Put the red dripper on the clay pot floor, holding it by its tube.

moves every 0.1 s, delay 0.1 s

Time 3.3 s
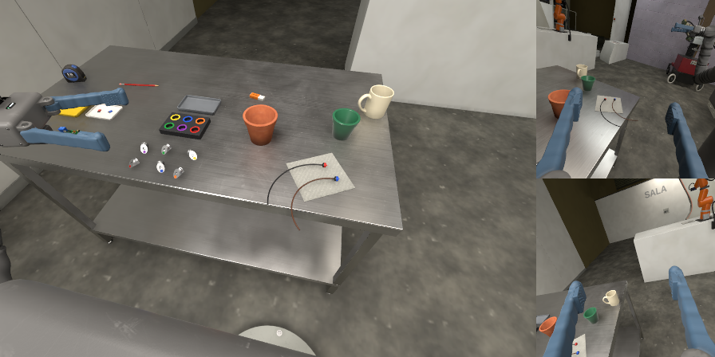C551 R647519298505507600599512495124e639596216 L431568339598509515516495401124e379617267

hold
L506503502500499501500
L516508505499498503500
L528514508498496506500
L539519511497495509495
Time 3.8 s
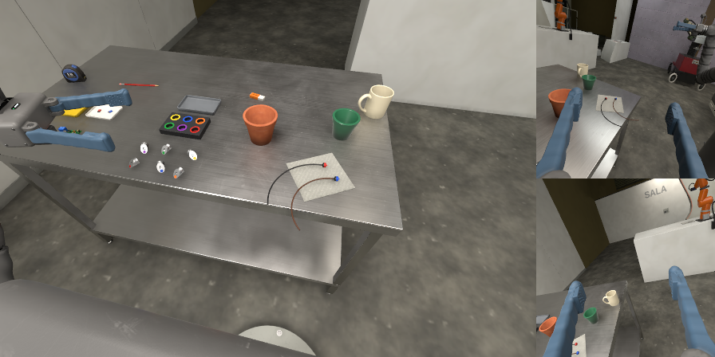C551 R647519298505507600599512495124e639596216 L435570340598512517518494402124e380618267

L548525514497494511500
L555529517497493512485e511507510
L560533518496492513500e513507513
L562536519496491514476e513506516
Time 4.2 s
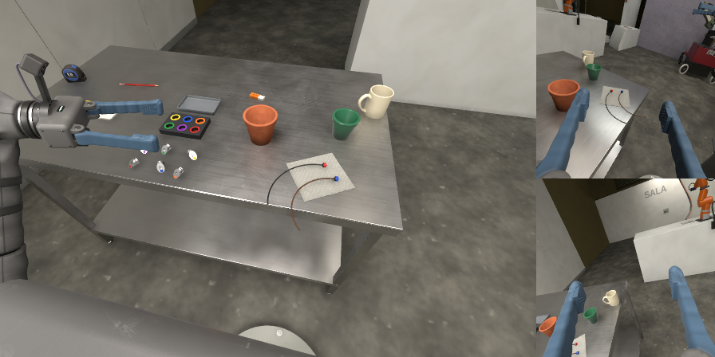C551 R647519299505507600599512495124e639596216 L453580346594526523526493404099e383619270

L563538519496491515500e512504519
L562539519496491515467e512502522
L561541519496491515500e514501526
L559542519496490515465e517501528
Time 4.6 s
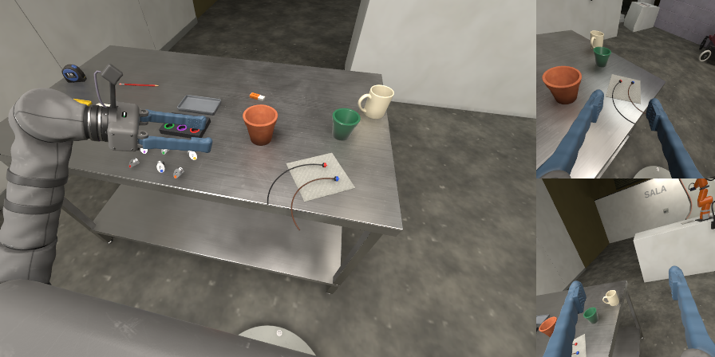C551 R647519299505507600599512494124e639596216 L472592352586542530536493407050e387620276

L558545519496490515500e521502530
L556547518496490515481e525503531
L554550518496491514500e529504530
L551553518497491514500e533506528
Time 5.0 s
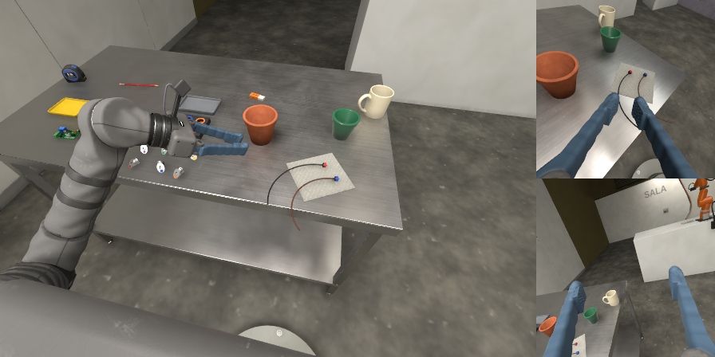C551 R647519299505507600599512494124e639596216 L488605357577554535544495410020e394621286

L547555517497492513500e534508523
L543556516497493512500e528504521
L535555514497494511500e517498520
L527551512498495509500e509494516
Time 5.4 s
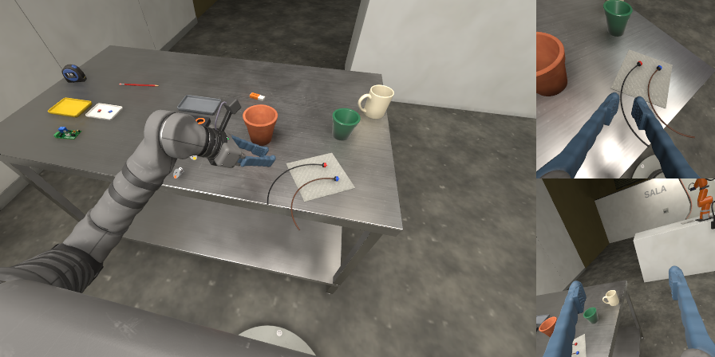C551 R647519299505507600599512494124e639596216 L502622362566565538551498414020e403622293

L519545509498496506500e506498509
L513537506499497504500
L508526504
L505515502
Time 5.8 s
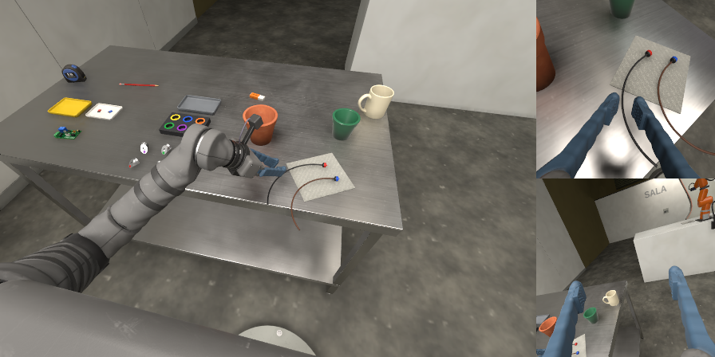C551 R647519299505507600599512495124e639596216 L507635365561569539554500416020e405622295

hold
hold
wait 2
L500501501
L502502501500499500500
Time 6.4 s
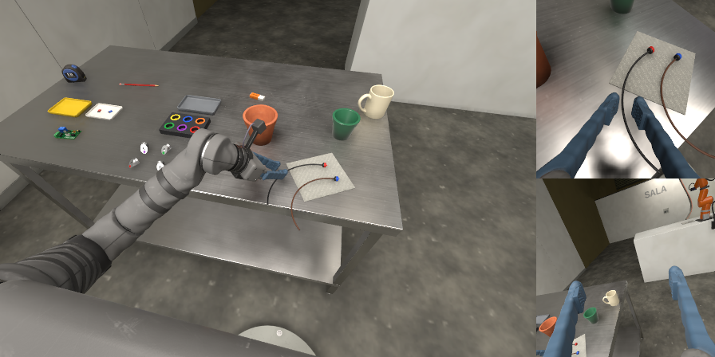C551 R647519298505507600599512495124e639596216 L507636365560569539555500416020e405623295

L503504502
L504505502500498500500
L503506502500498500500
L502507501500498500500e500500500
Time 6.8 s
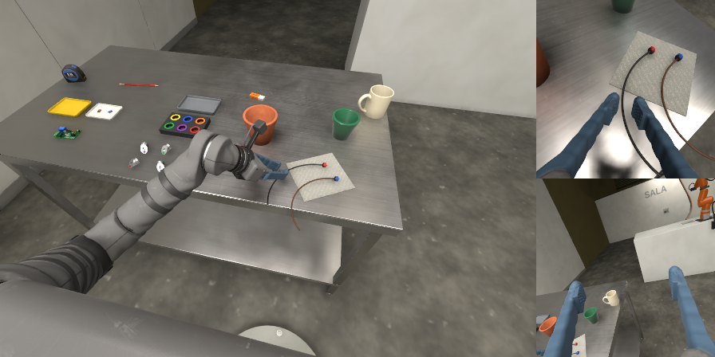C551 R647519298505507600599512495124e639596216 L508637366560569540556500417020e406623294

L502507500500498500500e498499500
L501508500e497499500
L501508500
L500508501
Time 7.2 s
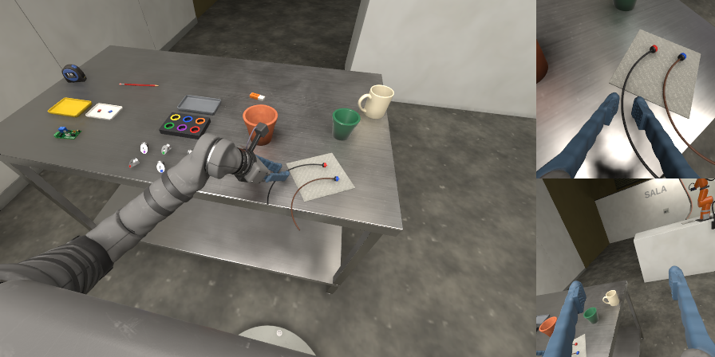C551 R647519298505507600599512495124e639596216 L509639366559569541557500418020e406623294

L500508500
L500508500
L500508500
L500500500
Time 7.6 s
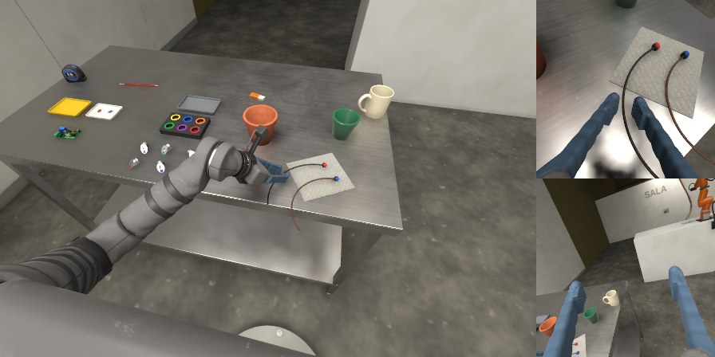C551 R647519298505507600599512495124e639596216 L509640366559569542557500418020e406624294

hold
hold
hold
hold
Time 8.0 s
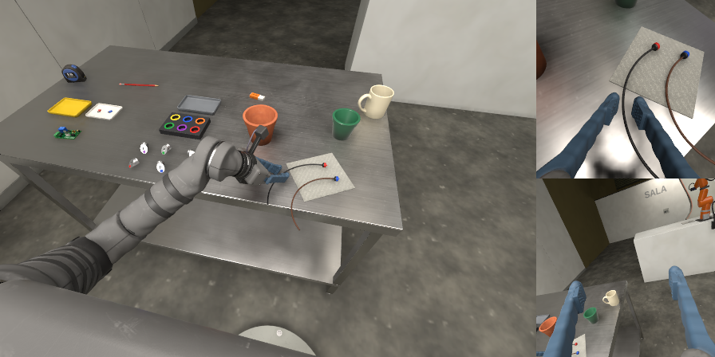C551 R647519298505507600599512495124e639596216 L509640366559569541557500418020e406623294

hold
L500502500
L500503500500500500490
L500503500500500500480
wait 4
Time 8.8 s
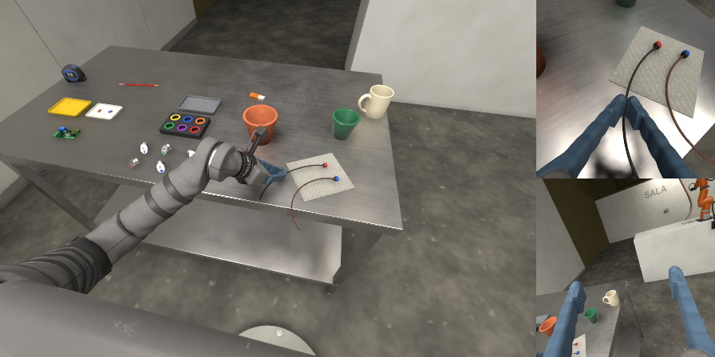C551 R647519298505507600599512495124e639596216 L509641366559569541557500418000e406624294

hold
hold
L501496499
L502489499500500501500e497492511
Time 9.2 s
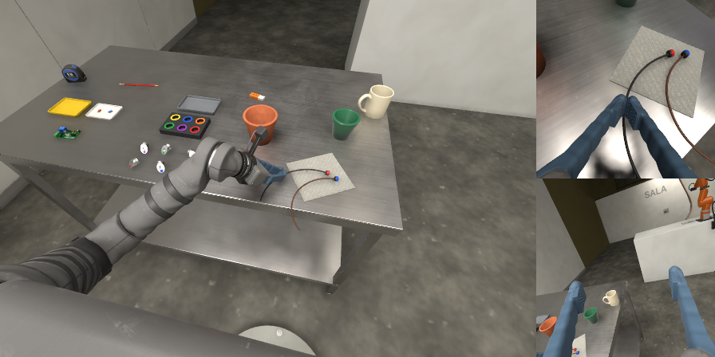C551 R647519299505507600599512495124e639596216 L509641366559569541557500418000e406624294

L504480498e496486517
L505471497e495482522
L505463497e497480526
L505455497499499500500e498475530
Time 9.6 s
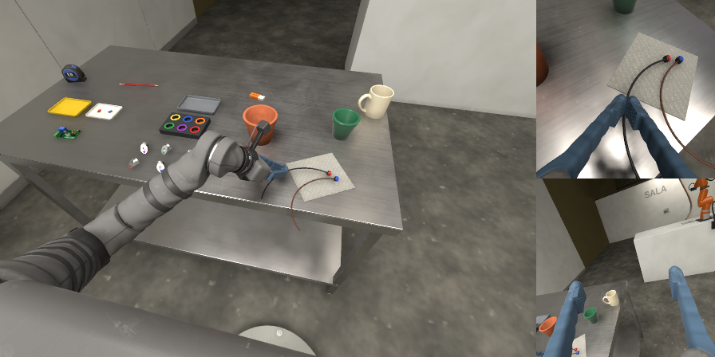C551 R647519299505507600599512495124e639596216 L510633365559570542557500418000e405619299

L504447498499498501500e495462540
L502440499498498502500e493448548
L499433501498498503500e492436552
L495429505497497504500e495430550
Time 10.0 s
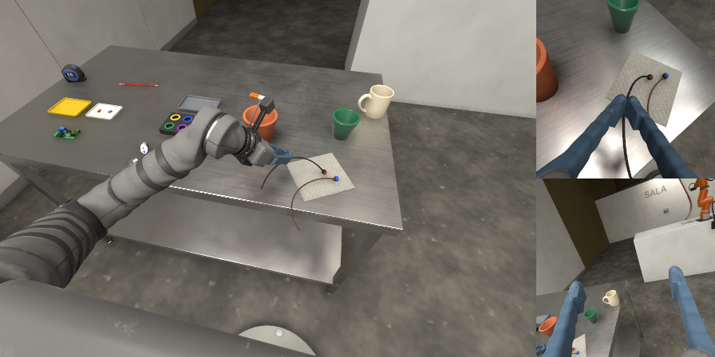C551 R647519299505507600599512495124e639596216 L511613365556571542560500420000e403606313

L490428509496496505500
L485428513495496506500
L478432519494495507500
L472436524494495507500
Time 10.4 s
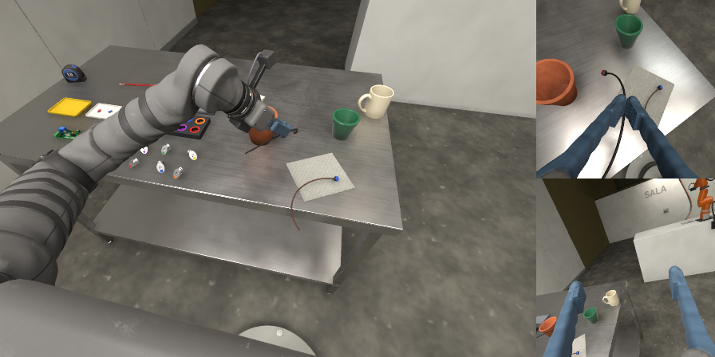C551 R647519299505507600599512495124e639596216 L507594368550576541563501422000e403585325

L465444530493495507500
L459452535493495507500
L455465538494495507500
L455476538495495506500
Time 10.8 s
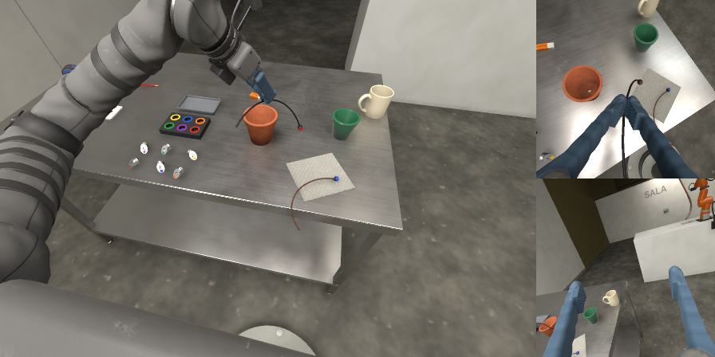C551 R647519299505507600599512495124e639596216 L496578378542582538567500426000e401569330

L458487535496495504500
L463494532497496503500e490490496
L468500527
L474503522
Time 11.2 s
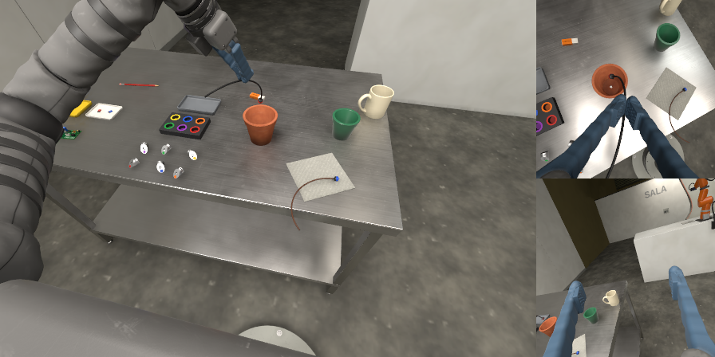C551 R647519298505507600599512495124e639596216 L483575388538585536570500429000e398564329

L480505516500499501500
L486504512
L492503507
hold
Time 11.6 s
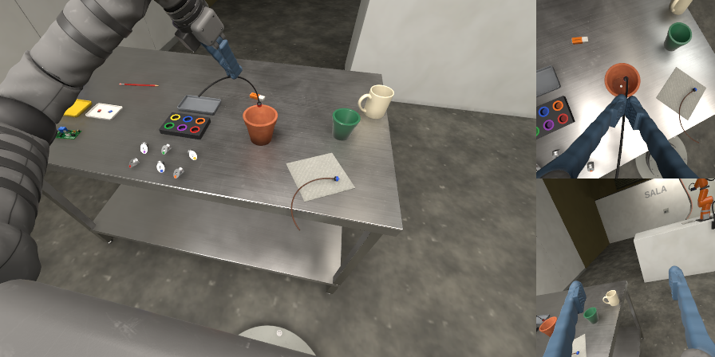C551 R647519298505507600599512495124e639596216 L478576393537586536571500429000e396564328

hold
hold
hold
hold
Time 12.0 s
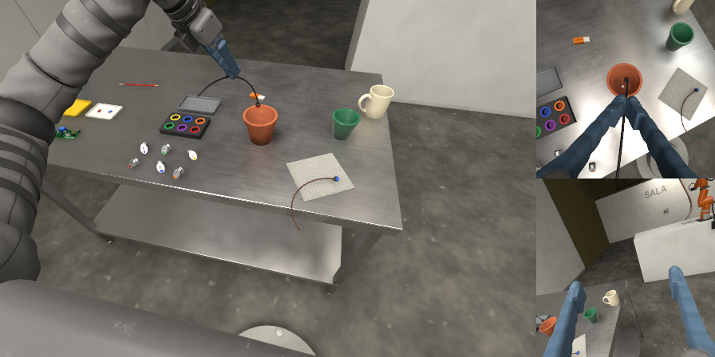C551 R647519298505507600599512495124e639596216 L478577393536586537571500429000e396564328

hold
hold
L501506502
L502512503501500499500
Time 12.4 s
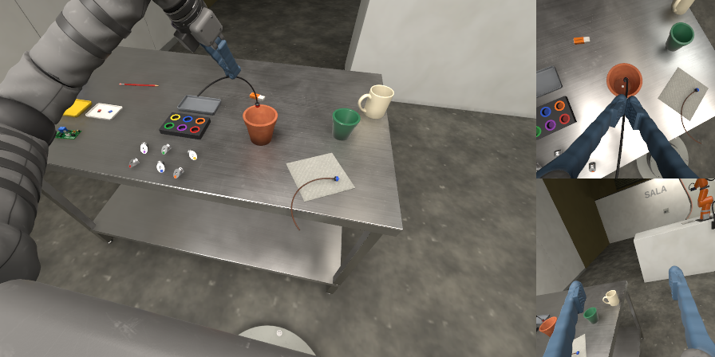C551 R647519298505507600599512495124e639596216 L478577393536586537571500429000e396564328

L503521503502500498500
L503528503503500497500
L501535502504500496500
L500541501505500495500
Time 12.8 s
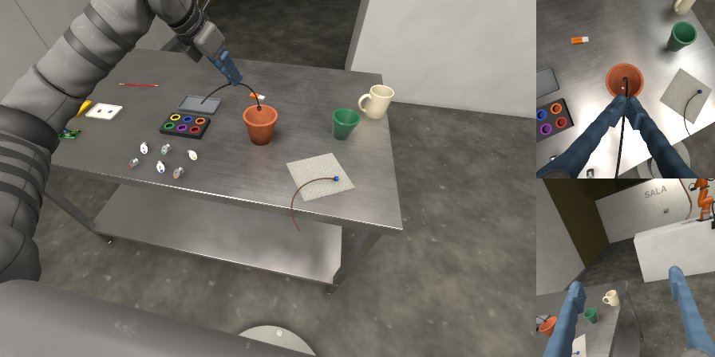C551 R647519299504507600599512495124e639596216 L479586394539583539571500429000e394570326

L499546499505500495500
L499547498505500495500e487540477
L499546498504500496500
L499542499503500496500
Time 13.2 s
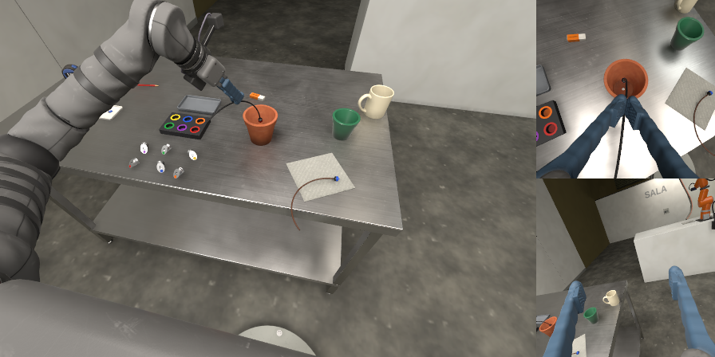C551 R647519298504507600599512495124e639596216 L478599394543580543571500429000e391582319

L499535500
L499530500
L500522500501500500500
L500517500
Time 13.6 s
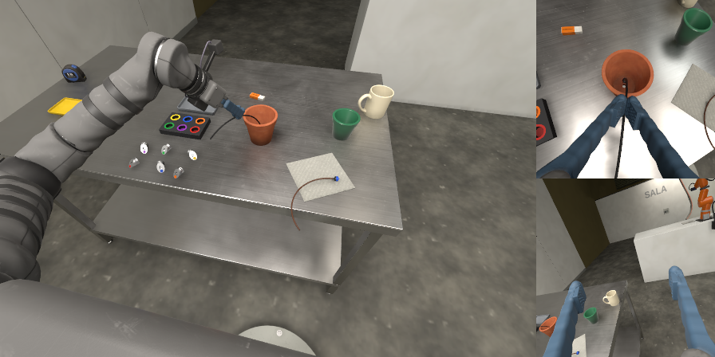C551 R647519298504507600599512495124e639596216 L478609394544578544571500429000e389588315

L500510500
hold
hold
hold
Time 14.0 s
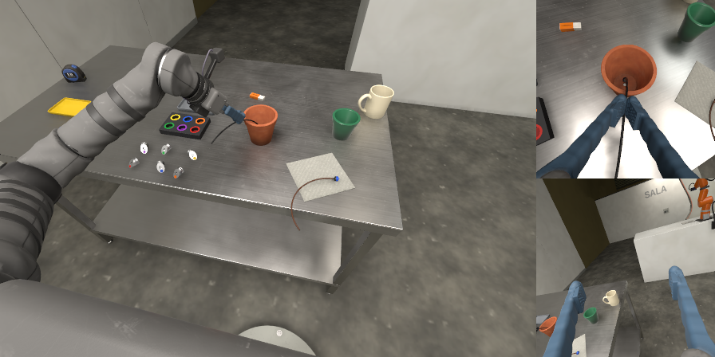C551 R647519298505507600599512495124e639596216 L478611394544578545571500429000e389589315

hold
L500500500500500500530
hold
hold
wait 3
